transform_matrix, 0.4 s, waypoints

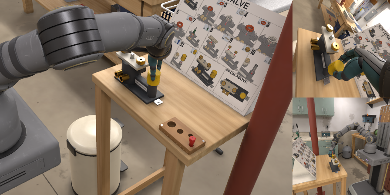R 526 -18 91, 0 0 -100, 79 62 0, 31, tips 12 18 104, 20 61 105, 5 61 105. Base. Camera -52 -610 644, 54 57 -62, 77 -64 7
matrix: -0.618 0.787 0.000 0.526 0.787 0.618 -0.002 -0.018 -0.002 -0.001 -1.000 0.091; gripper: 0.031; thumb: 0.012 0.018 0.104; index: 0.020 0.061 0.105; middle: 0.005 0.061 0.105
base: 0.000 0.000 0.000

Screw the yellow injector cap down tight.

matrix: -0.338 0.941 -0.001 0.526 0.941 0.338 -0.002 -0.018 -0.002 -0.001 -1.000 0.091; gripper: 0.016; thumb: 0.015 0.041 0.097; index: 0.018 0.048 0.102; middle: 0.005 0.048 0.101
